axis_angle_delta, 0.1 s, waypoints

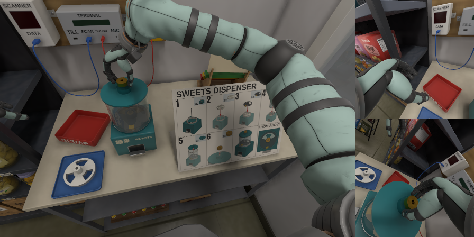R 547 -9 290, 0 -1 -100, 59 81 0, 38, tips 13 14 104, 18 65 105, 3 65 105. L 497 241 287, 40 -41 -82, -70 -71 0, 46, tips 13 -10 105, 18 -68 105, 3 -69 105. Base. Head -19 42. Camera 136 -27 570, 61 -24 -75, -32 -95 4

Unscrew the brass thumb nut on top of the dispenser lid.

right position: 0.1 0.1 0.0; rotation: 0.00 0.00 -1.00 33.4; gripper: 3.9; thumb: 0.0 0.0 0.0; index: 0.0 0.0 0.0; middle: 0.0 0.0 0.0
left position: 0.0 0.1 0.0; thumb: 0.0 -0.1 -0.1; index: 0.0 -0.1 0.0; middle: 0.0 0.0 0.0
base: 0.0 0.0 0.0
head: 0.2 0.0
